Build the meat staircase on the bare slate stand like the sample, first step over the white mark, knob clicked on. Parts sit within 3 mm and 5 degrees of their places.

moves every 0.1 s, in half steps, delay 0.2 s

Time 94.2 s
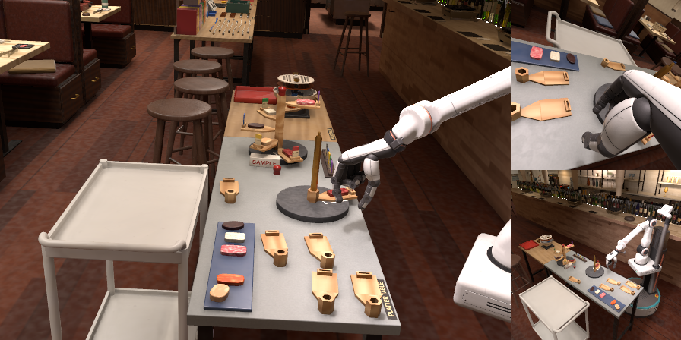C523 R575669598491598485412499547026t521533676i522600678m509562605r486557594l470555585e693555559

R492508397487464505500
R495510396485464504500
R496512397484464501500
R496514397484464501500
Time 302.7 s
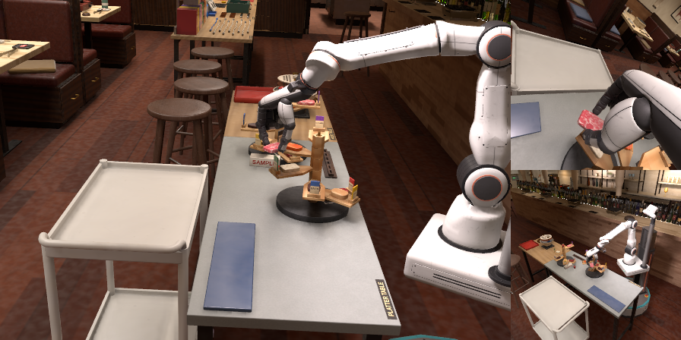C523 R522636632500600499423500564019t521539677i521596677m509563592r485560582l469559574e651555594

R556466581501476498500
R559480576500476500500
R560490574502474501500
R567502569501474498500
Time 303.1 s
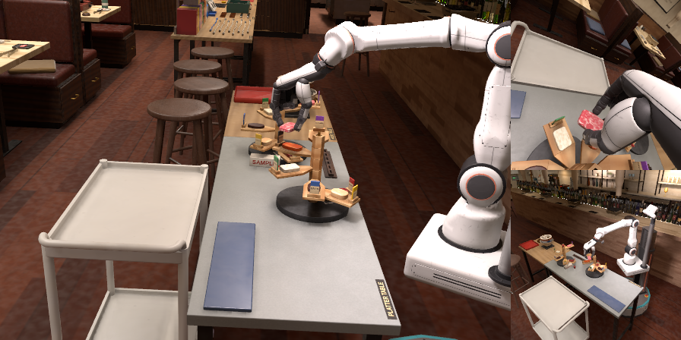C523 R535627652500600500411500546019t521539677i521596677m509563592r485560582l469559574e658554593

R569514563501472498500
R567528554501470498500
R562536544500472500500
R547534530500478500500
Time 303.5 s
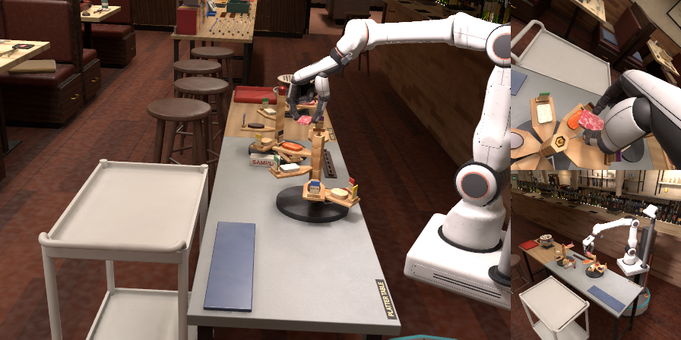C523 R547628665499600500404499529019t521539677i521596677m509563592r485560582l469559574e658554593

R527526517501486498500
R513514506
R504504501
hold
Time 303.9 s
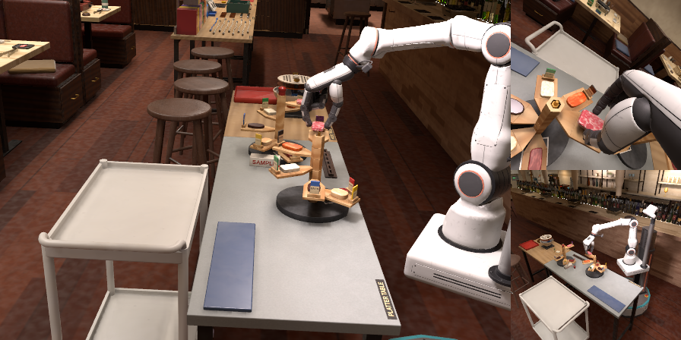C523 R557635672499600500401499512019t521539677i521596677m509563592r485560582l469559574e657554595

hold
hold
hold
R501500498500498500500
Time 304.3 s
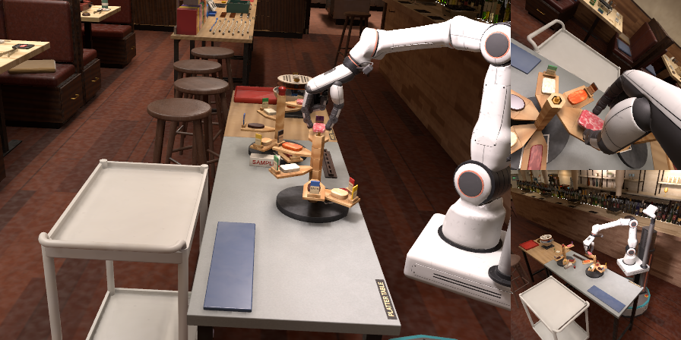C523 R557636672500600500401500512019t521539677i521596677m509563592r485560582l469559574e656554595

hold
Rt499506498i501495499
hold
hold
R501506498497500500500
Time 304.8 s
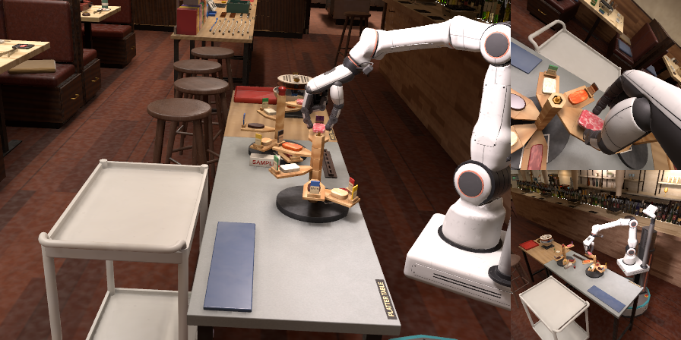C523 R557636672500600500401500511019t521539677i521596677m509563592r485560582l469559574e656554596

R502512497494500501500
R503516500
R503514500t501504499i501496499
R501510498498500499500t500501500i500499500
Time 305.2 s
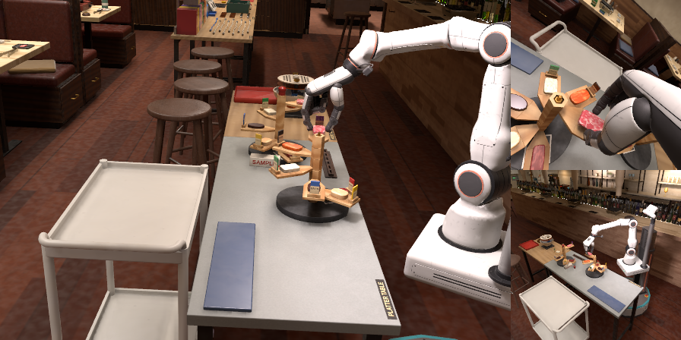C523 R558638672499600498401500511019t520539676i521596678m509563592r485560582l469559574e656554596

R501504498t500499500i500501500
Rt500499500i500501500
R503500500t500498500i500502500
Rt500498500i500502500
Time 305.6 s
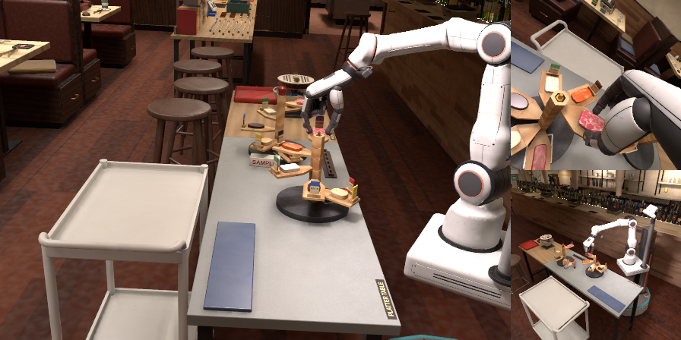C523 R558640672500600497401500511021t520538676i521598678m509563592r485560582l469559574e655554597

Rt500498500i500502500
Rt501496500m500499505r500499502l500499502
Rm500499508
R500496500t501497500m500500509r501496506l501497505
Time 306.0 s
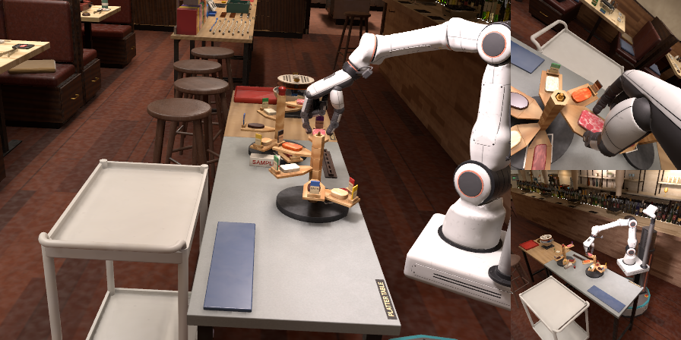C523 R558640672500600497401500511024t520536676i521600678m509563592r485560582l469559574e655554597

R500480500m500500508r501496506l501499504
R497464500500498500500t501502500i500498500m500500506r500499509l501498508
R478458507502494501500i500499500l501499505
R454464514500490500500t501506499i501495499m500500498r499502500l501500501
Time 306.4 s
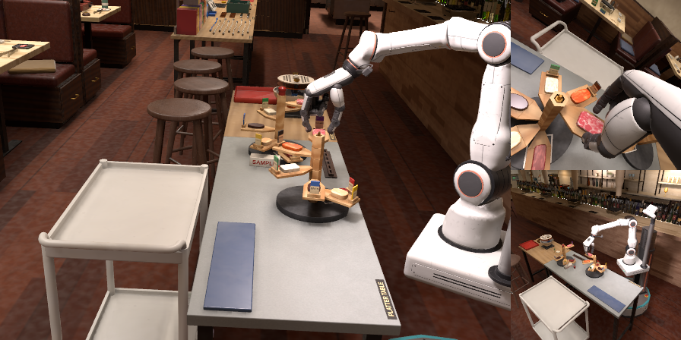C523 R557637672500600497401500511027t521532676i522601678m509562603r486556589l469556580e655554597

R427480524500482500500t500499500i500501500m500500501r500500501l500500501
R412500536502476501500t500502500i500497500m499500500r500500499l500501500
R416532546502472501500t499498501i499501501m500500502r500500502l500500502
R431556554500470503500t500501500i500499500l501500500
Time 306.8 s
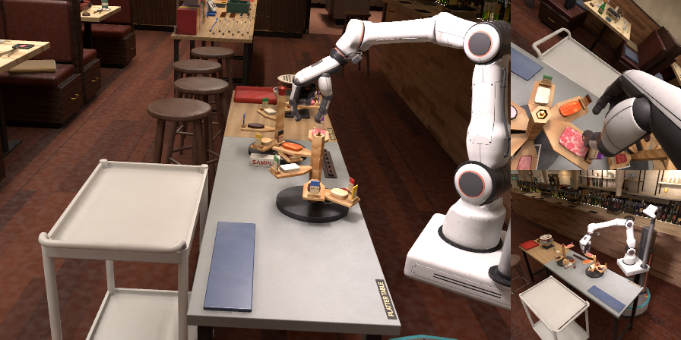C523 R545631676500600498400500500023t522535676i522599677m509562604r486557592l470555584e649556604

R450574560500470503500t500506499i500495499m500500497r500500497l501500497
R468582563500472503500t500499500i500499500m500500501r500500501l501500500
R481586565502472504500r500500501l500500501
R489584568502474504500
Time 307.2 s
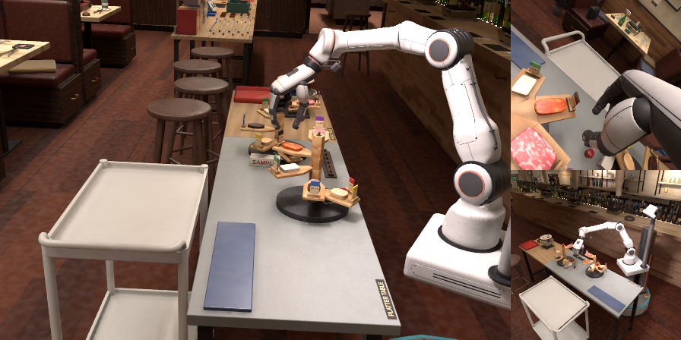C523 R531644688501600498403501477019t522538676i522596677m509562603r486557591l470556582e632564623

R494584571502476504500t500499500
R498584569502478501500
R502584560502482501500
R501582547502486501500
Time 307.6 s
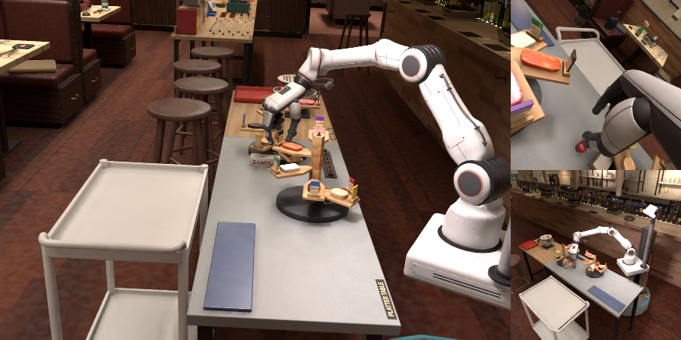C523 R528665705501600499410500457023t521535676i522598678m509561605r486557593l470556584e619583645

R502566528
R501546513502498501500
R500520503
R501504498
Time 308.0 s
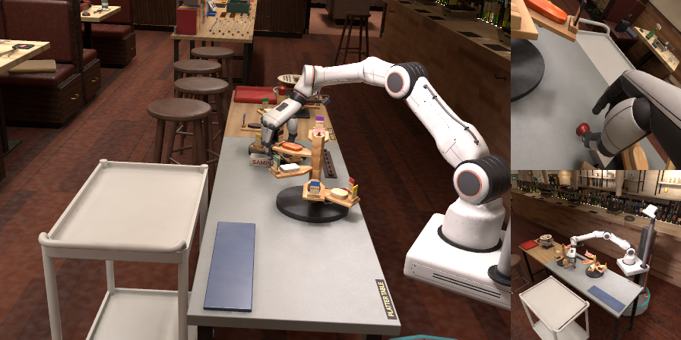C523 R528679712500600499413500451023t521535676i522598678m509561605r486557593l470556584e615593652

hold
hold
R501516498
R504534498
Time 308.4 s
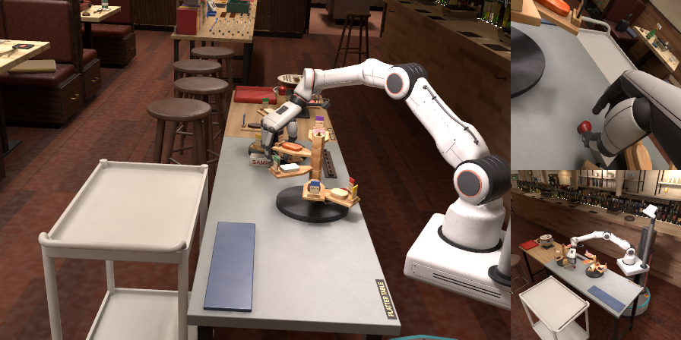C523 R528681713500600500413500451023t521535676i522598678m509561605r486557593l470556584e615594653

R504538498
R503528500502500501500t500502500i499498500
R503520500t500504500i499496500
R501514498i500495500
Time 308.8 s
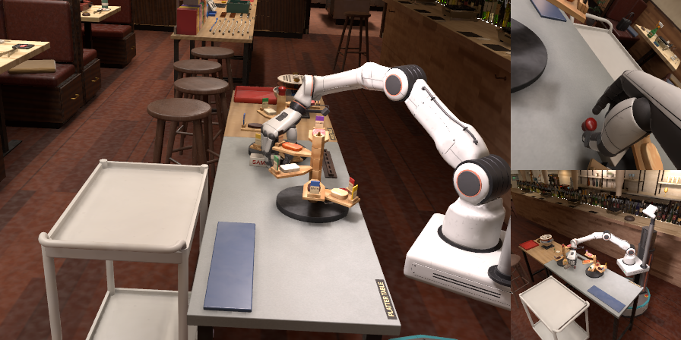C523 R529687713500600500413500451023t521535676i522598678m509561606r486557593l470556584e614596654

Rt500504500i500495500
Rt500503500i500495500
Rt500503500i500495500
Rt500503500i501494500
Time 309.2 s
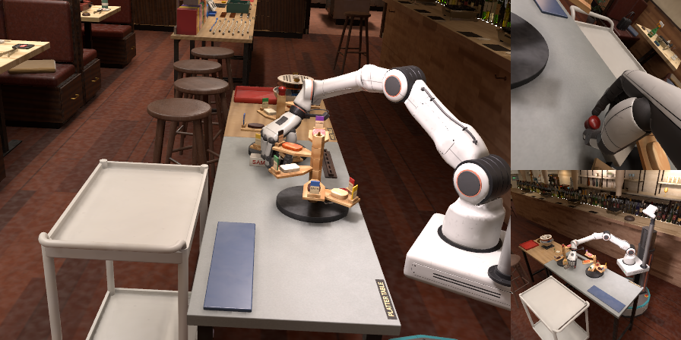C523 R529690713500600500413500451016t522540676i522593678m509561606r486557593l470556584e614597654

Rt500503500i501494500
Rt499500500i500498499
Rt501514496i502486495m500500497r500500498l501500498
Rt503530490i505472489m500499495r500500496l501500496
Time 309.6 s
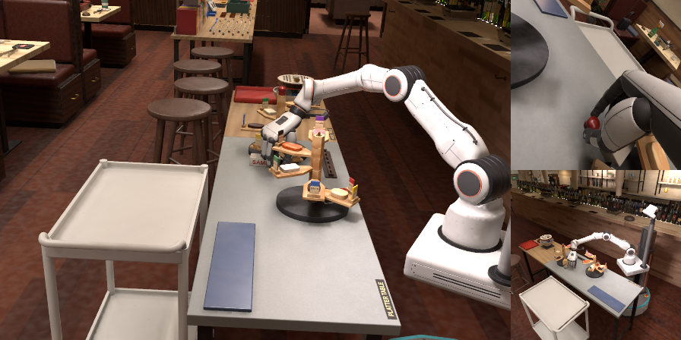C523 R529690713500600500413500451012t522541677i522588679m509562606r486557593l470556584e614596654

Rt505540485i507463484r500500496
Rm500500495r500500496l501501496
R501494498i506463483m500500495r500500496l501501496
R502476497t505539485i507463484r500501496
